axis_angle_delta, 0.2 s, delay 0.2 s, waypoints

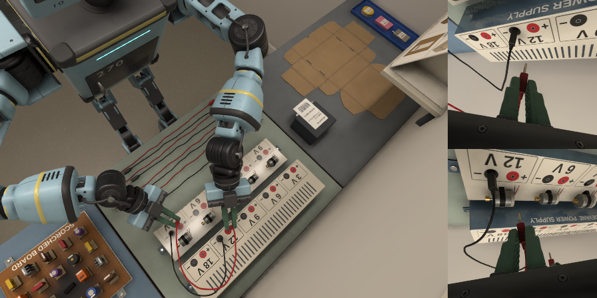R 591 -187 135, 66 32 -68, -43 90 0, 10. L 704 -78 189, 63 -40 -67, 53 85 0, 10. Base. Camera 721 -186 923, -24 30 -92, 66 74 7

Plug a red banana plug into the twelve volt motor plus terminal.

right position: 0.0 0.1 -5.6; rotation: 0.10 -0.17 -0.98 2.2; gripper: 0.0
left position: 0.1 0.0 -5.1; rotation: 0.00 0.00 1.00 2.0; gripper: 0.0
base: 0.0 0.0 0.0
